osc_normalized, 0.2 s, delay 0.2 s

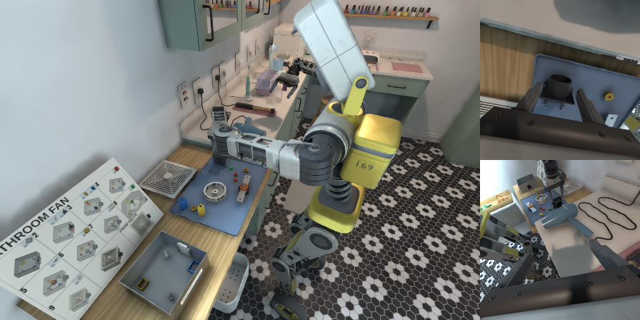R 442 -464 241, 14 81 -57, 98 -17 0, 110. L 538 -9 83, 0 1 -100, -98 -18 0, 66. Base. Camera -21 692 773, 41 -65 -64, -85 -53 0

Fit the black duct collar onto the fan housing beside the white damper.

[0.000, 0.000, 0.000, 0.000, 0.000, 0.000, -1.00, 0.000, -0.001, -0.084, 0.000, 0.000, 0.000, -0.19, 0.000, 0.000, 0.000]
